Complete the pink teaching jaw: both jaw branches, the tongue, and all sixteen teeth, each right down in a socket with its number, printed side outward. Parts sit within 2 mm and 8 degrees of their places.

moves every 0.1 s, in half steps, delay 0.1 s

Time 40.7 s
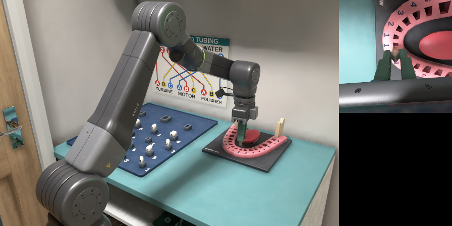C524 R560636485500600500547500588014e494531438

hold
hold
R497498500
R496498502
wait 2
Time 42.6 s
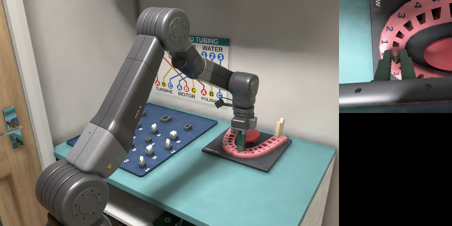C524 R560645485500600500547500588014e497534442

R498500499500500500508
hold
hold
hold
hold
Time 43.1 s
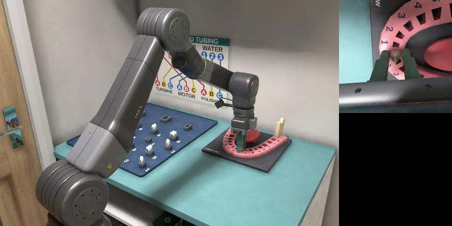C524 R560646486500600499547501588022e497535442

R498492499
R498484499
R498472499
R498462499
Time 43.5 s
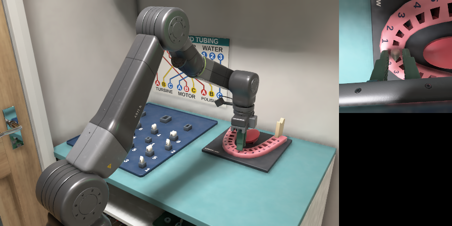C524 R559644485500600499547501588022e497534441

R482454497
R456452494500502500500
R425458490500504500510
R398468485500506500500
